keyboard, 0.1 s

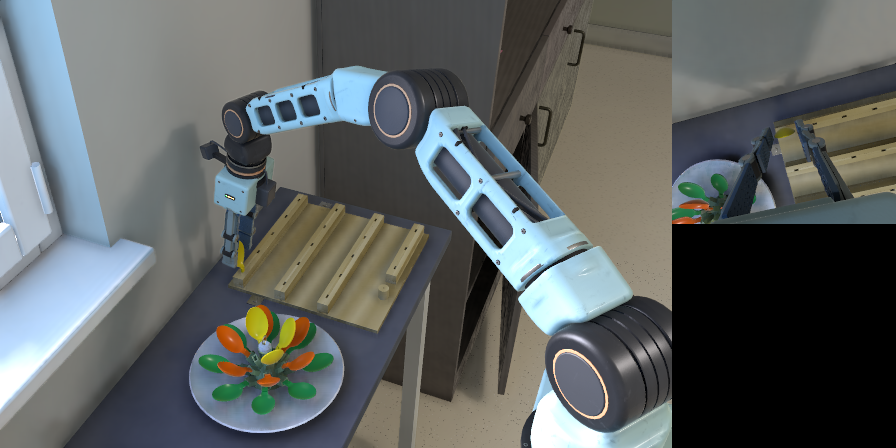R -177 892 1054, -16 98 7, 39 0 92, 41. Base. Camera 968, 0 62 78, 100 0 0

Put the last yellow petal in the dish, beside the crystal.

-
